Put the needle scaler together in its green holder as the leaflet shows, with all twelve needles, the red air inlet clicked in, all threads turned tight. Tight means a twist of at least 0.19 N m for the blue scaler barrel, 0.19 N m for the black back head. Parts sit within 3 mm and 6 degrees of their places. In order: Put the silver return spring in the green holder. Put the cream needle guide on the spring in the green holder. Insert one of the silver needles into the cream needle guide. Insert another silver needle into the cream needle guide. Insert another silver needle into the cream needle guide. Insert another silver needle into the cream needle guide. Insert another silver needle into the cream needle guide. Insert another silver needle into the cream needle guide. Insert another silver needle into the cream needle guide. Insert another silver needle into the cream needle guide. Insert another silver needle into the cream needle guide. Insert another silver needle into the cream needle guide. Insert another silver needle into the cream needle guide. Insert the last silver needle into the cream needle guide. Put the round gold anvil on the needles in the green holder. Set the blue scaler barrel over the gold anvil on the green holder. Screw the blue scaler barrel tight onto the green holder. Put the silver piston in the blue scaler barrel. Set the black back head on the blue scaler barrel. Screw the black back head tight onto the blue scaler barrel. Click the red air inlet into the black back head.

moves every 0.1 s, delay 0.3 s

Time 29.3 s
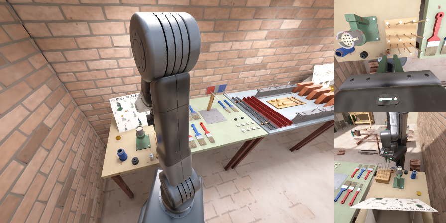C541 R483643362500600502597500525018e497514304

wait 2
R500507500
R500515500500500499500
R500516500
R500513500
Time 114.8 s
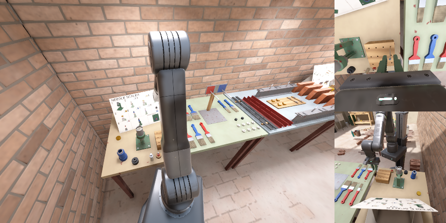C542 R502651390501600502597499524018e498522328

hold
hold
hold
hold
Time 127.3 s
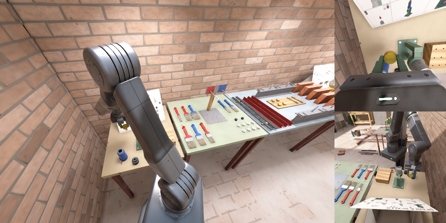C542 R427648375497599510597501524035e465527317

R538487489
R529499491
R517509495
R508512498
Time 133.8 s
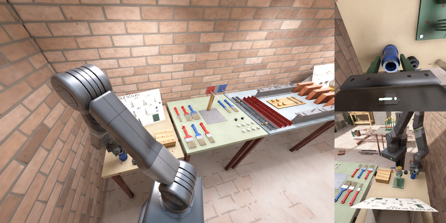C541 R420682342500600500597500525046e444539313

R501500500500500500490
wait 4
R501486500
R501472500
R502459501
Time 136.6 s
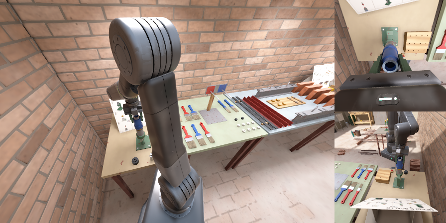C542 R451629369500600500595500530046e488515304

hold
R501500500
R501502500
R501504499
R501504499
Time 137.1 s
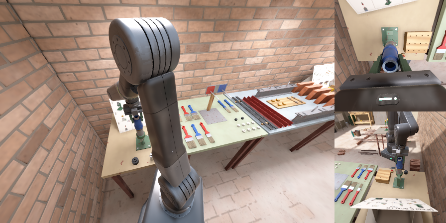C541 R451629369500600500595500530046e488515305

R500504499
R501504499
R501503499
R501501500
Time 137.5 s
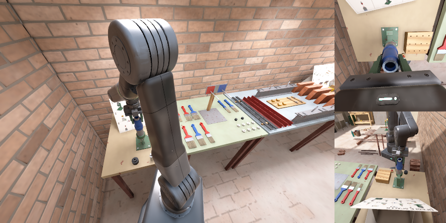C541 R451631369500600500595500530046e487516305

R501500500
hold
R501501499
R501503499
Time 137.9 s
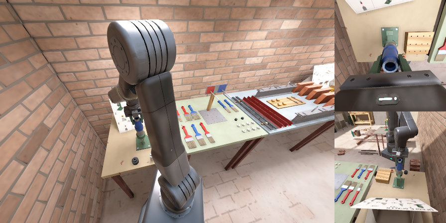C541 R451633369500600500595500530046e487516306

R501503499
R501499499
R501498500
hold
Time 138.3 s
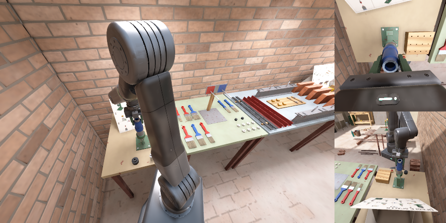C541 R451634369500600500595500530046e486516307

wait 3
R501499500500504500505
R501499500500523500500
R501499500500543500500
R501499500500552500500
R501499500500553500500
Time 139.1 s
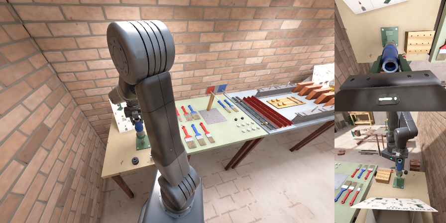C541 R451634369500600500597500523046e486516307

R501499501500553500500
R501499501500554500500
R501499501500554500500
R501499501500554499500
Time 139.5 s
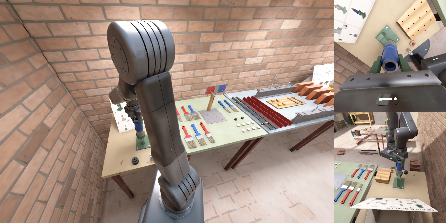C541 R451634369500600500586500449046e486516307

R501499501500554499500
R501499501500553500500
R501499501500553500500
R501500501500550500510
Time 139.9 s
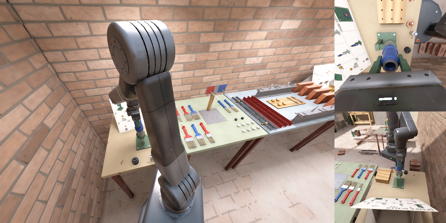C541 R451634369500600500521500402046e486516307

R501499501500531500500
R501499501500511500500
hold
R501500500
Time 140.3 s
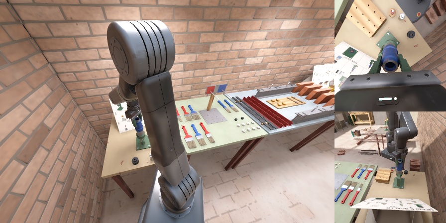C541 R451634369500600500450500413046e486516307

hold
R501500499500496500500
R501499499500477500500
R501499499500457500500
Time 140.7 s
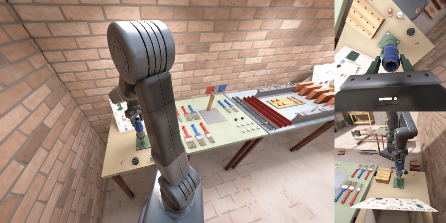C541 R451634369500600500446500416056e486516307

R501499499500448500500
R501500500500446500500
R501500500500446500500
R501499500500446500500
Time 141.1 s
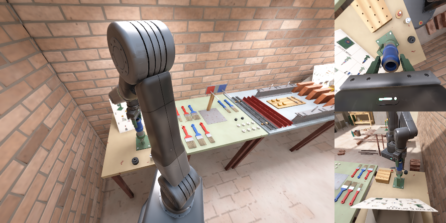C541 R451634369500600500487500401056e486516307

R501499499500446500500
R501500499500446500500
R501500499499446500500
R500499500499446500500
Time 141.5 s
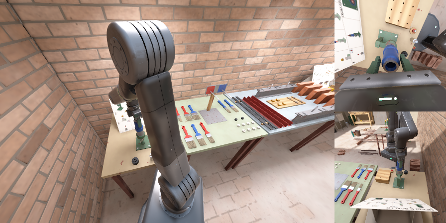C541 R451634369500600500564500423056e486516307

R500499500500446501500
R501500499500446501500
R502500499500446500500
R501499500500446500500
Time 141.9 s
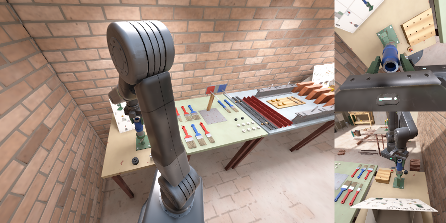C541 R451634369500600500600500494056e486516307

R501499500500446500500
R501499499500446500500
R501500499500446500500
R501500499500446500500
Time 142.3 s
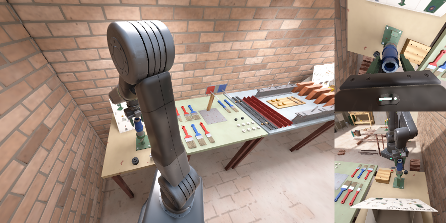C541 R451634369500600500573500569056e486516307

R501500500500446500500
R501499500500446500500
R501499499500446501500
R501499499500446501500
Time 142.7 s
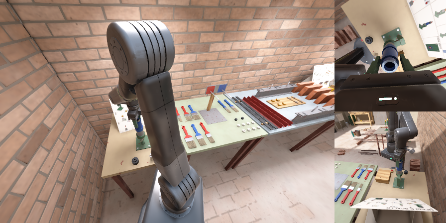C541 R451634369500600500499500600056e486516307

R501499500500446500500
R501500500500446500500
R501500499500446500500
R501499499500446500500
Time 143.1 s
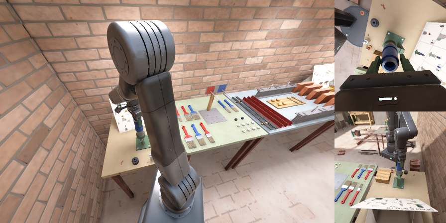C541 R451634369500600500426500568056e486516307

R501499499500445500500
R501500500500449501500
R501500500500469501500
R501499499500489500500
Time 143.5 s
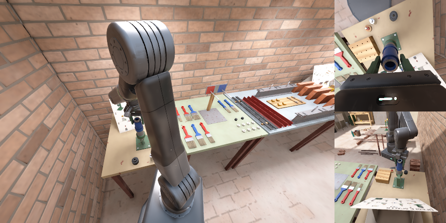C541 R451634369500600500400500492056e486516307

hold
R500499500500501500496
hold
R501500499500500500496
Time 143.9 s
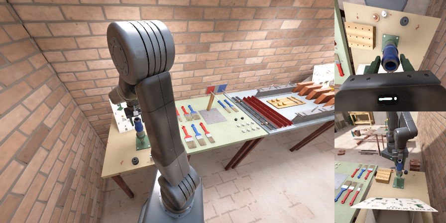C541 R451634369500600500411500455056e486516307

hold
hold
R501499500500500500496
hold
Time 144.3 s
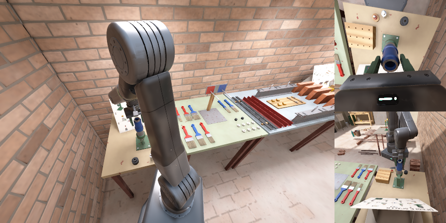C541 R451634369500600500411500455053e486516307

R501500500500500500496
hold
R501500499500500500496
hold
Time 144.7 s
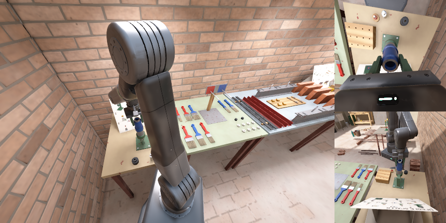C541 R451634369500600500411500455044e486516307

R501500499500500500496
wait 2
R501500499500523500505
R501500499500546500500
R501500499500554500500
R501500499500554500500
R501500499500554500500
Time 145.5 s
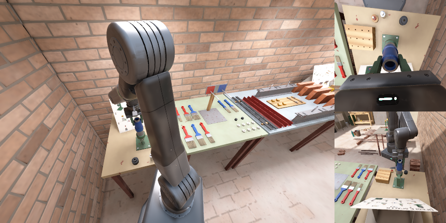C541 R451634369500600500405500468044e486516307

R500500499500554500500
R500500500500554499500
R500500500500554499500
R500500500500554500500
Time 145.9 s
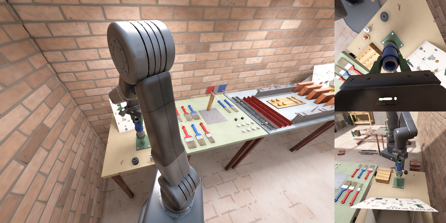C541 R451634369500600500412500547044e486516307

R500500500500554500500
R500500500500554500500
R499500501500554500500
R499500501500555500500
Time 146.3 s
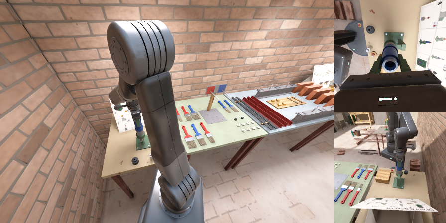C541 R451634369500600500474500597044e486516307

R499500501500554500500
R500500501500554500500
R500500501500554500500
R500500502500554500500
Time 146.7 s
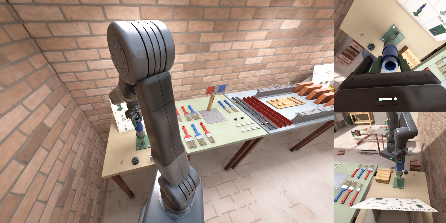C541 R451634369500600500553500585044e486516307

R500500502501554500500
R500500502501554500500
R501500501500554500500
R501500501500555500500
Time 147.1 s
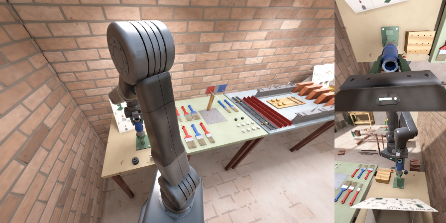C541 R451634369500600499598500519044e486516307

R501500501500555499500
R501500501500554499500
R501500501500554500500
R501500501500554500500
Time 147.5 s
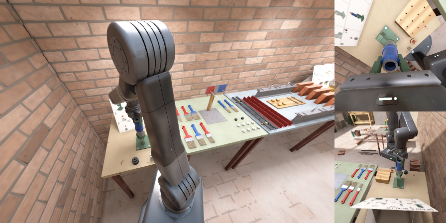C541 R451634369499600500581500441044e486516307

R501500501500554500500
R501500501500554500500
R501500501500550500512
R501500501500531500500
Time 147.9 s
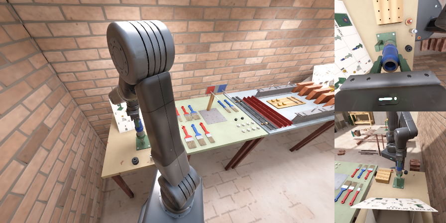C541 R451634369500600500512500401044e486516307

R501500500500511500500
R501500500500502500500
hold
hold
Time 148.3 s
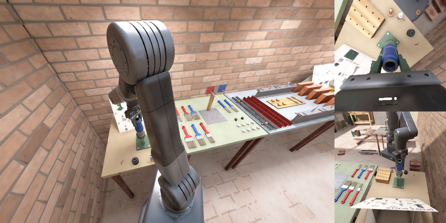C541 R451635369500600500448500415044e486516307

R501499500500496500500
R501499500500477500500
R501499500500457500500
R501500499500448500500
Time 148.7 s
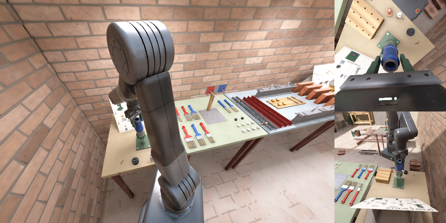C541 R451635369500600500446500416056e486516307

R501500499500446500500
R501499499500446501500
R501499500500446501500
R501499500500446500500
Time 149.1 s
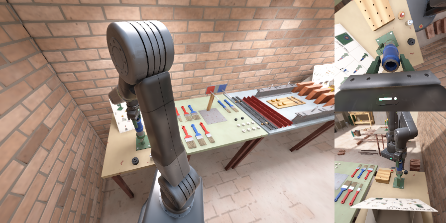C541 R451635369500600500497500400056e486516307

R501500499500446500500
R501500499500446500500
R501499500500446500500
R501499500500446500500
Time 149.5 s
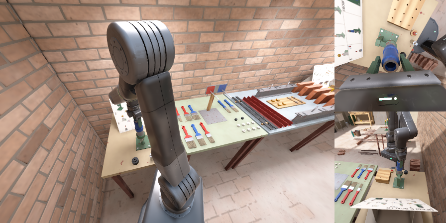C541 R451634369500600500571500429056e486516307

R501500499500446500500
R501500499500446500500
R501499500500446500500
R501499500500446500500
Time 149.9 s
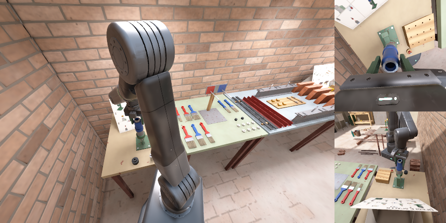C541 R451634369500600500600500504056e486516307

R501500499500446500500
R501500499500446500500
R501499500500445500500
R501499500500445500500
